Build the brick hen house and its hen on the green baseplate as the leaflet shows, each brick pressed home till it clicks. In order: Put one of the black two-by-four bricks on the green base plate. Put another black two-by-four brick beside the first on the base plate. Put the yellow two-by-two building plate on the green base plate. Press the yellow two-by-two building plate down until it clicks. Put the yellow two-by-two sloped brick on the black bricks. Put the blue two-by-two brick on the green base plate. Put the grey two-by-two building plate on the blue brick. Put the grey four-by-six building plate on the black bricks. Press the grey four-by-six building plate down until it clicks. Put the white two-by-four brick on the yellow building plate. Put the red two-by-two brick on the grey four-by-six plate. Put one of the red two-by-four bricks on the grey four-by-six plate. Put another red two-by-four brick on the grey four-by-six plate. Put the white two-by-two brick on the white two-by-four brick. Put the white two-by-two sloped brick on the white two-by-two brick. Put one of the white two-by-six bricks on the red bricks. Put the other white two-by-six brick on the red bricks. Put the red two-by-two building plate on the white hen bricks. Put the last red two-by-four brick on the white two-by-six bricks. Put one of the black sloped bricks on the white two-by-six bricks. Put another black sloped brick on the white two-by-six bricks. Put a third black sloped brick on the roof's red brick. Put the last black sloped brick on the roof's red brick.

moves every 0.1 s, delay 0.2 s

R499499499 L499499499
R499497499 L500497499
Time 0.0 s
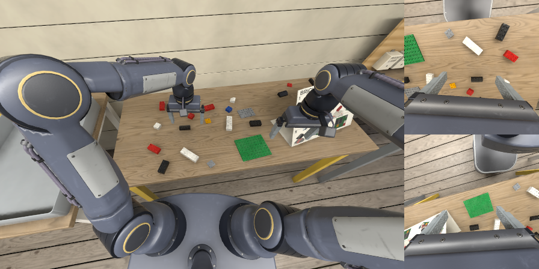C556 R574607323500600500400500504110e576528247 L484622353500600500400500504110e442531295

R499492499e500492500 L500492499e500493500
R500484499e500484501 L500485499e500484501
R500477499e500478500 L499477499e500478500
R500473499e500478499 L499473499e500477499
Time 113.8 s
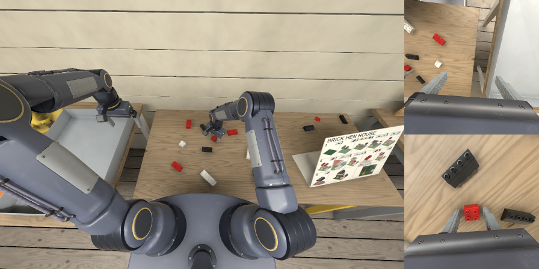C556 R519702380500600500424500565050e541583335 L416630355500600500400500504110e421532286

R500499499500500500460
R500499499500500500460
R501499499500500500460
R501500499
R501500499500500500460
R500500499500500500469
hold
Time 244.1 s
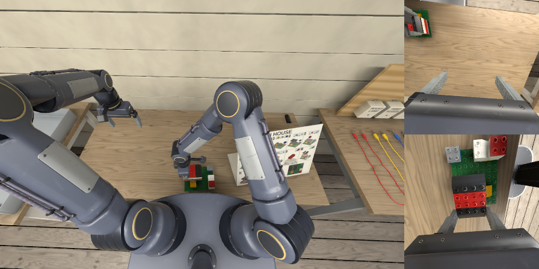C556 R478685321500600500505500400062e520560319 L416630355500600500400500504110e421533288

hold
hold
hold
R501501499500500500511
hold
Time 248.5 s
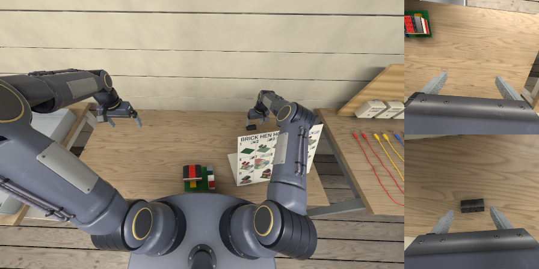C556 R584692402499600500401500484082e578595333 L416630355500600500400500504110e421532286

R499499499500501500500
R498498499
hold
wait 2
R499506499500499500500
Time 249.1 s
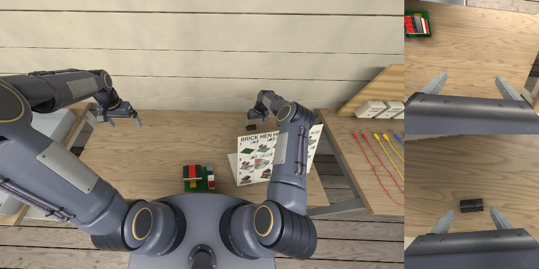C556 R583692402499600500401500485082e578595333 L416630355500600500400500504110e421532287

R499513499
R500519499
R500520499
R500517499
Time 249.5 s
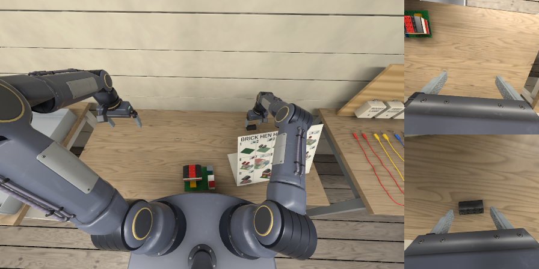C556 R583697402499600500401499484082e577599334 L416630355500600500400500504110e421532287

R500510499
R500504499
R500501499
hold
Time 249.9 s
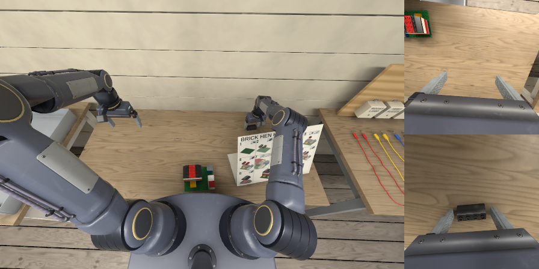C556 R583702402499600500401499484082e577604334 L416630355500600500400500504110e421532286

hold
R500499499500500500460
R500499499500500500460
R500499499500500500460
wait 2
R500499499500500500460
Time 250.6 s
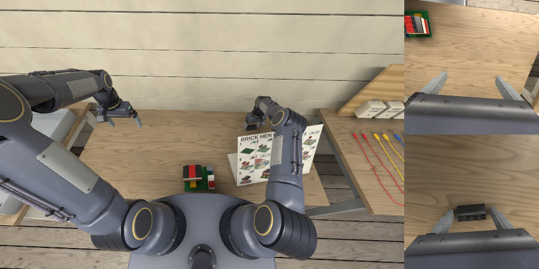C556 R583702402500600500401499484071e577604334 L416630355500600500400500504110e421532286

R500499499500500500490
R500499499501500500490
R500499499501500500490
R500499498
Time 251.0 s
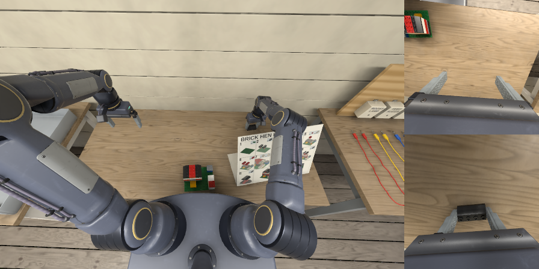C556 R583702402499600500401499484062e577604334 L416630355500600500400500504110e421532286

hold
hold
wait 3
R499491499
R496482497
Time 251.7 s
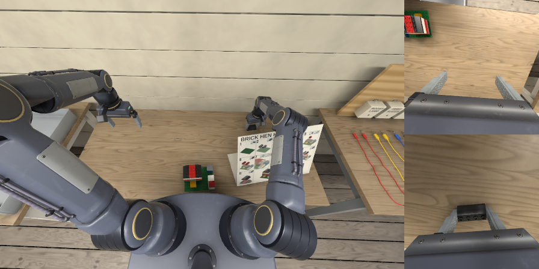C556 R583702402500600500401500484062e577603334 L416630355500600500400500504110e421532286

R484474490500502500500
R469472480499505500500
R455475472499509500500e488454493
R448480467500514500500
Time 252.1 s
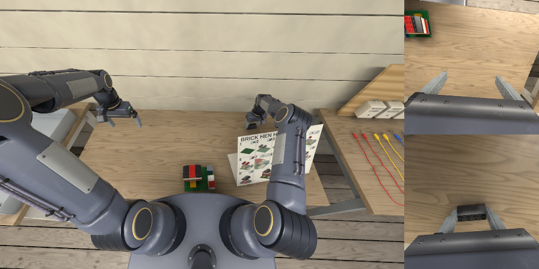C556 R578695399500600500401500486062e576590333 L416630355500600500400500504110e421532286

R445485465500519500500
R443487464499523500500
R443489464499525500500
R444489464500526500500
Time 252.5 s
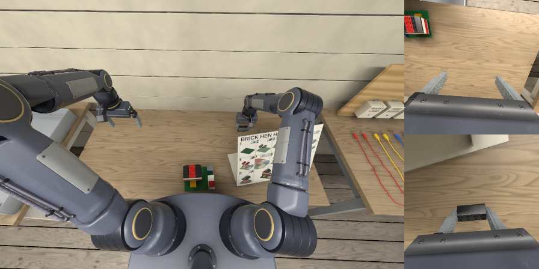C556 R560688388500600501400500504062e569576330 L416630355500600500400500504110e421532287

R445489465500526500500
R445490465499526500500
R443489465499526501500
R445489465500525500500
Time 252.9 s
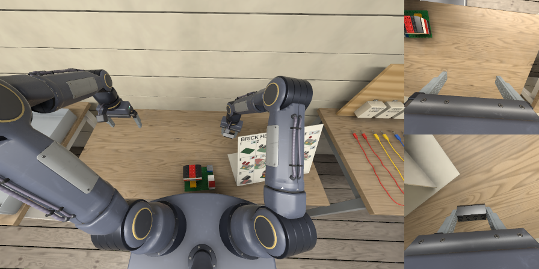C556 R533683372500600500410500544062e547561325 L416630355500600500400500504110e421532287

R445489465500526500500
R446490465500525500500
R444490465500526501500
R446490465500525500500
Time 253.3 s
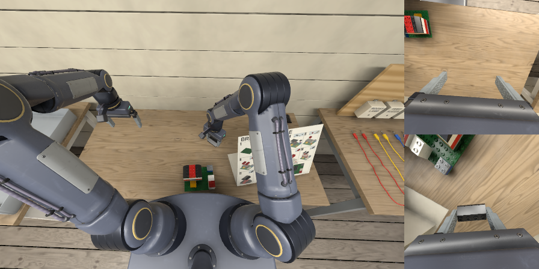C556 R512679360500600500429500570062e532556320 L416630355500600500400500504110e421532287

R444489463499526500500
R447488463500525500500
R452488461500523501500e469494466
R460487458500521501500e475492465
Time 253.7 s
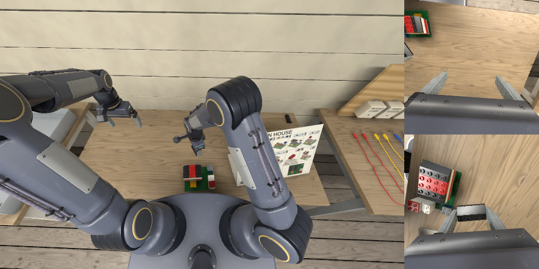C556 R486674344500600500464500593062e509552304 L416630355500600500400500504110e421532287

R483489461500515501500e488489470
R505491466500511500500e500485477
R523500473500507500500
R530509479500504500500
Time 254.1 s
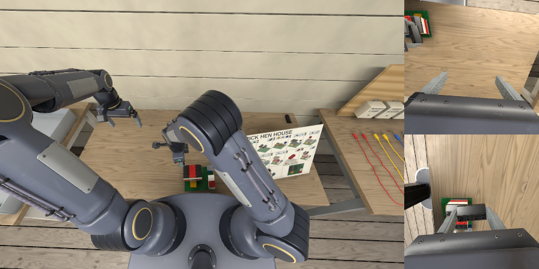C556 R473670328500600501489499599062e503547291 L416630355500600500400500504110e422532287

R522516487499502500500
R509517494
R502511498
R501504499501500500500
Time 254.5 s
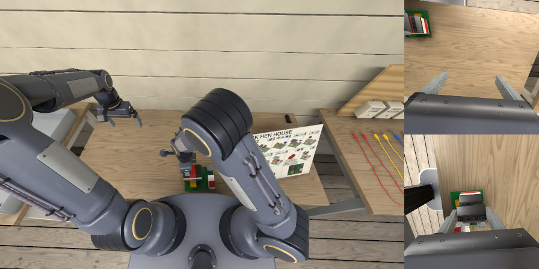C556 R482674321500600500495500600062e503547292 L416630355500600500400500504110e421532287

hold
hold
hold
hold
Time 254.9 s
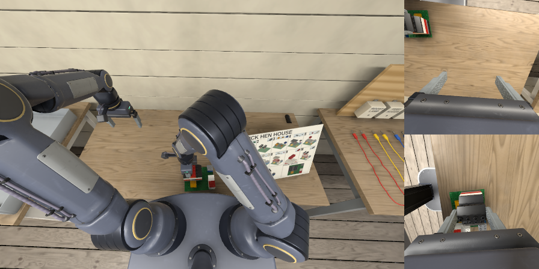C556 R482676321500600500495500600062e503547292 L416630355500600500400500504110e421532287

R501500500
R502500500
hold
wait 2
R501501499
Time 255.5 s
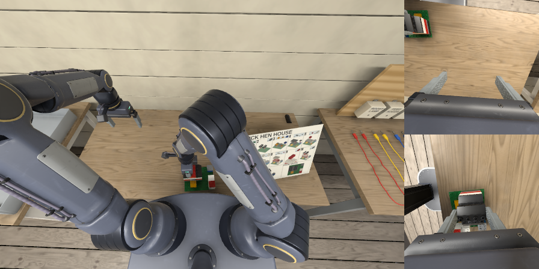C556 R482676321500600500495500600062e503547292 L416630355500600500400500504110e421532287

R501503499
R501505499
R501505499
R501504499
R501503499
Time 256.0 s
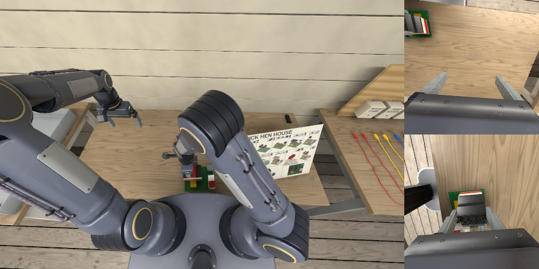C556 R482678321500600500495500600062e502549293 L416630355500600500400500504110e421532287

R501503499
R501502499
R501502499
hold
hold
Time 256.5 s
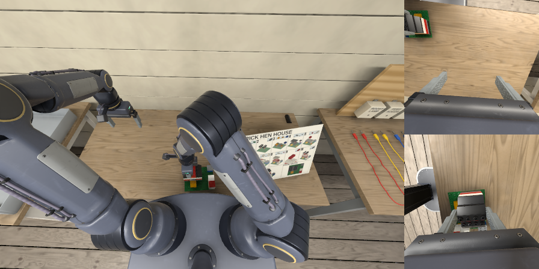C556 R482679321500600500495500600062e502549294 L416630355500600500400500504110e421532287

R501507499
R501511499
R501513499
R501513499
hold
R501512499
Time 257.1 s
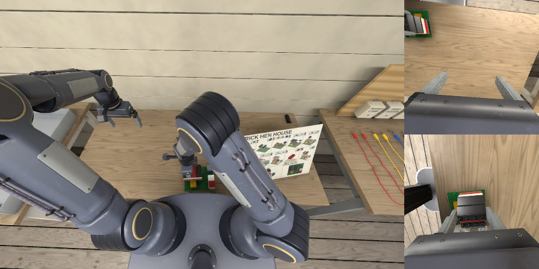C556 R482680321500600501495499600062e501550295 L416631355500600500400500504110e421533288

R501507499
R501502499
R501501499
hold
hold
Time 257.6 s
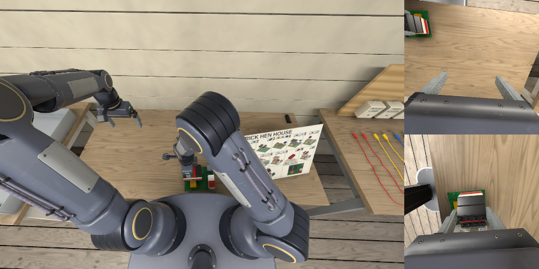C556 R482680321500600500495500600062e501550294 L416630355500600500400500504110e421533287

hold
R501501499500500500511
hold
hold
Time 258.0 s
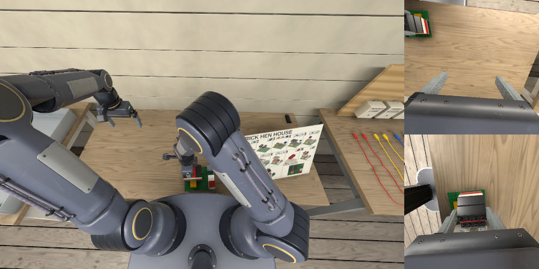C556 R482680321500600500495500600062e501550294 L416630355500600500400500504110e421532287

hold
hold
hold
R501491499500500500509
R501479499
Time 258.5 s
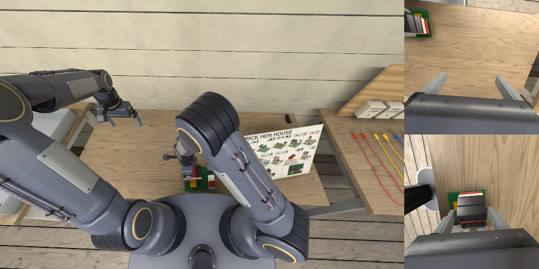C556 R482680321500600500495500600073e501550294 L416630355500600500400500504110e421532287

R501461499
R503447500
R507439504
R514439509
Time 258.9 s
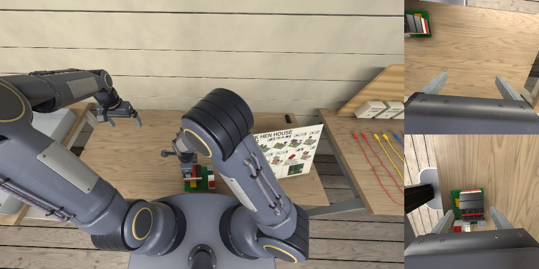C556 R483666321500600500495500600082e508541286 L416630355500600500400500504110e422532287

R524442518499501500500
R533450525
R543461533500501500500
R548474536500501500500
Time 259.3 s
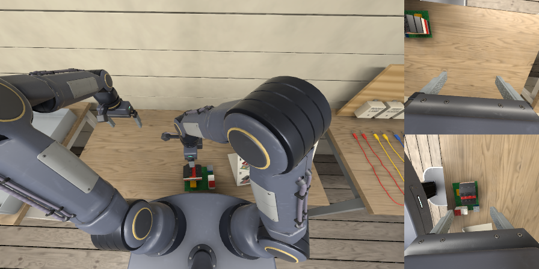C556 R492642328500600500496500600082e524531279 L416630355500600500400500504110e421533287

R553483540500502500500
R554491540
R555494541501501499500
R554495541501501499500
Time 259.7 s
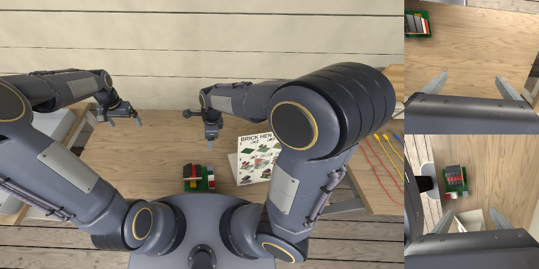C556 R510634342499600500498500600082e534529282 L416630355500600500400500504110e421532287

R552495540500501500500
R553495540500501500500
R553495540
R553495540501501500500
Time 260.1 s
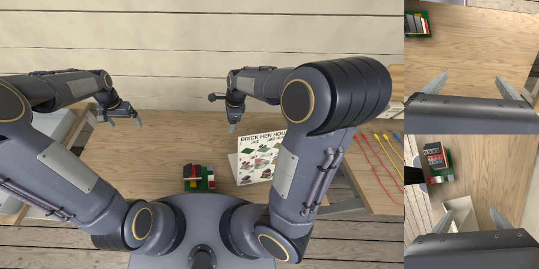C556 R533632359500600499499501600082e541532291 L416630355500600500400500504110e421532287

R554495541501502500500
R554495541
R552497540
R553500540500501500500
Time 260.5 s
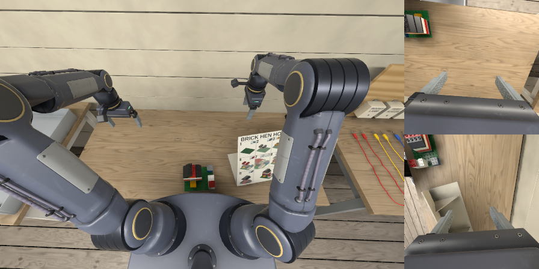C556 R558630378499600500501500600082e550540306 L416630355500600500400500504110e421532287

R551510539
R549522537501502499500
R539537530
R530550523501501500500
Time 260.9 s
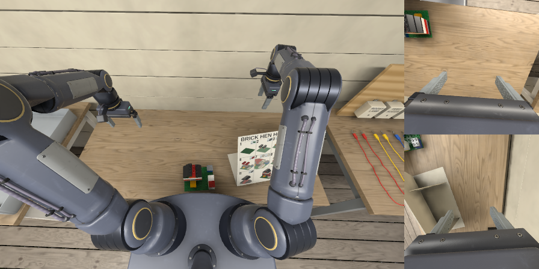C556 R580634394500600499503501600082e560556321 L416630355500600500400500504110e421532287

R518560514501501500500
R509565508
R502566503501501500500
R500566500
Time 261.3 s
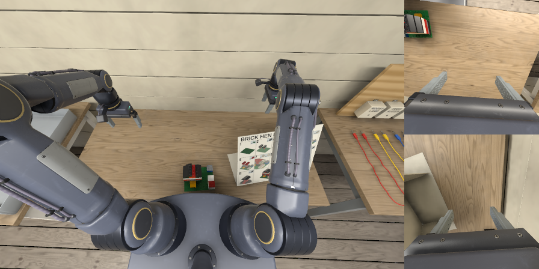C556 R589658401500600499504501600082e565574330 L416630355500600500400500504110e421532286

R500564499
R500557499
R499542499
R499528499
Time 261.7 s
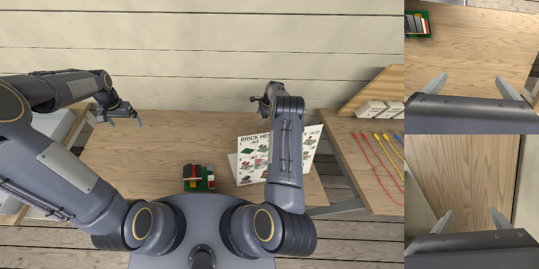C556 R589682401499600499505501600082e567586334 L416630355500600500400500504110e421532286

R500512500
hold
hold
hold
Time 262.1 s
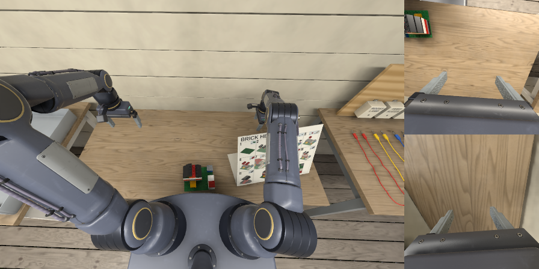C556 R589693401499600500505500600082e567596336 L416630355500600500400500504110e421532286

hold
hold
R499498498
hold
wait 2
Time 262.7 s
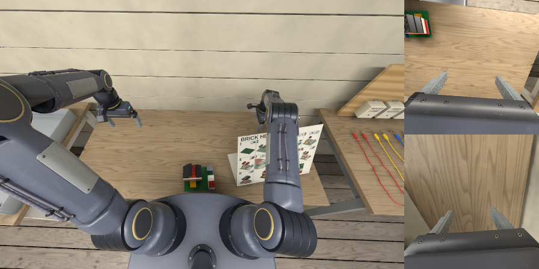C556 R589692401499600500505500600082e567595336 L416630355500600500400500504110e421532286

hold
B502494500
B506483500
B511470500
R503501500500501500500 B515459500
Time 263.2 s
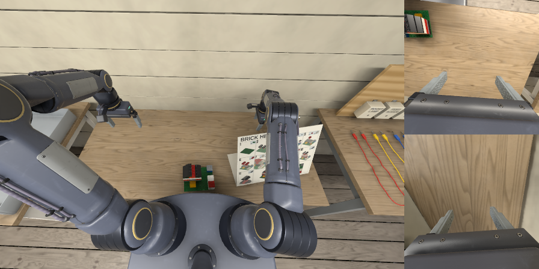C556 R589692401500600500505500600082e567595336 L416630355500600500400500504110e421532287

B518450501
B520444501
B521439501
B521440500
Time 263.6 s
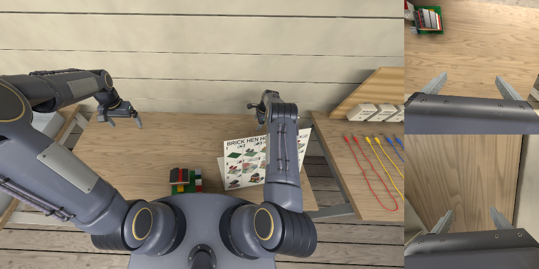C556 R589692402500600500506500600082e568595336 L417630355500600500400500504110e422532287

R500499498 B521440500
B521443500
B518449500
B515458500
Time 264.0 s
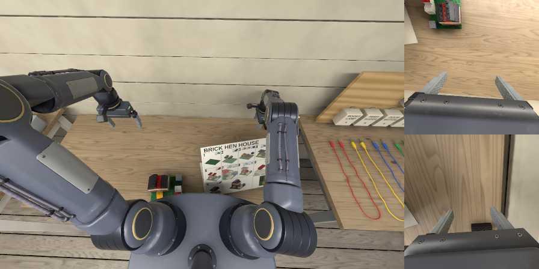C556 R588692401500600500506500600082e566595336 L416630355500600500400500504110e420532286

B511470500
B507482500
hold
hold
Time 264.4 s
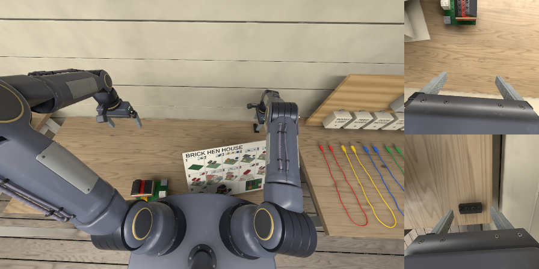C556 R588692401500600500506500600082e565595336 L416630354500600500400500504110e419532286

hold
hold
hold
R503503497
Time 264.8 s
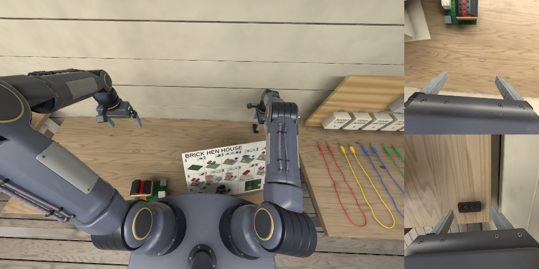C556 R589692401500600500506500600082e567595336 L416630355500600500400500504110e421532286

R504506495500501500500
R504508495
R503508497500501500500
R502514498
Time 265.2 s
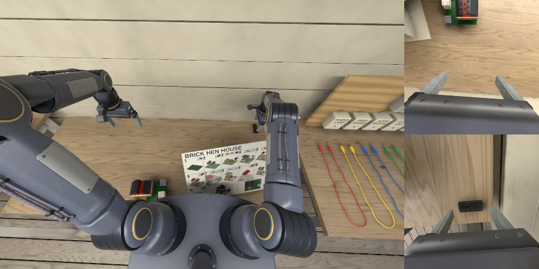C556 R590694400500600500506500600082e567596336 L416630355500600500400500504110e421532287

R501519498
R500517498
R500509499
R499504499
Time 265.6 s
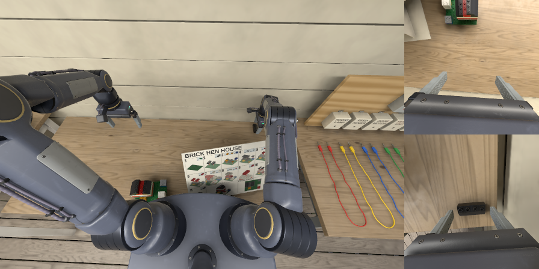C556 R591701400500600499507501600082e568600336 L416630355500600500400500504110e421532286

hold
hold
hold
R500499499501500500460
R500499499501500500460
